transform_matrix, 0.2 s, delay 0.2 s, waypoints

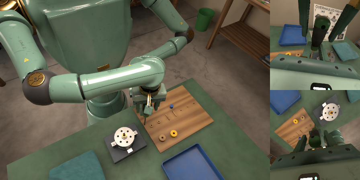R 431 65 253, 2 -1 -100, -34 -94 1, 59. L 424 67 208, 89 -32 -33, -34 -94 -1, 26. Base. Camera 683 -125 820, -50 27 -82, 48 88 0
right matrix: 0.939 -0.344 0.017 0.431 -0.344 -0.939 -0.013 0.065 0.020 0.007 -1.000 0.253; gripper: 0.059
left matrix: 0.308 -0.339 0.889 0.424 -0.117 -0.941 -0.319 0.067 0.944 -0.006 -0.329 0.208; gripper: 0.026
base: 0.000 0.000 0.000

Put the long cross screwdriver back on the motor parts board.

right matrix: 0.939 -0.344 0.014 0.430 -0.344 -0.939 -0.015 0.062 0.018 0.009 -1.000 0.316
left matrix: 0.429 -0.207 0.879 0.412 0.011 -0.972 -0.234 0.087 0.903 0.110 -0.415 0.199; gripper: 0.000
